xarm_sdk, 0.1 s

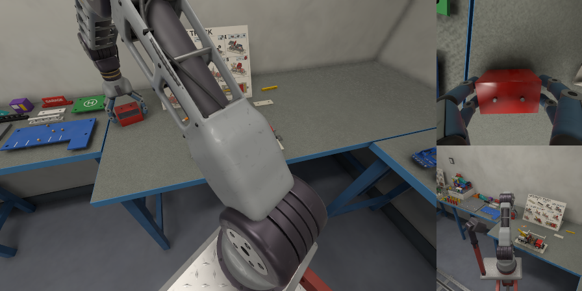R 966 -26 836, -1 0 -100, -26 -97 0, 99, tips 18 -57 146, 18 58 147, -18 58 146, -18 -57 146. Base. Camera 299 134 1271, 48 -48 -73, -71 -70 0
arm.set_servo_cartesian([965.9, -26.3, 836.0, 180.0, 0.3, -14.9])
arm.set_gripper_position(667)
arm.move_thumb(18.2, -57.3, 146.4)
arm.move_index(18.4, 57.5, 146.5)
arm.move_middle(-18.4, 57.9, 146.4)
arm.move_ring(-18.4, -57.2, 146.5)
base.move(0.0, 0.0, 0.0)

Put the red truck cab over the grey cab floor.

arm.set_servo_cartesian([966.0, -26.1, 833.3, 180.0, 0.2, -14.9])
arm.set_gripper_position(665)
arm.move_index(18.4, 57.8, 145.9)
arm.move_middle(-18.4, 57.8, 146.5)
arm.move_ring(-18.4, -57.5, 146.4)
base.move(0.1, 0.2, 0.0)
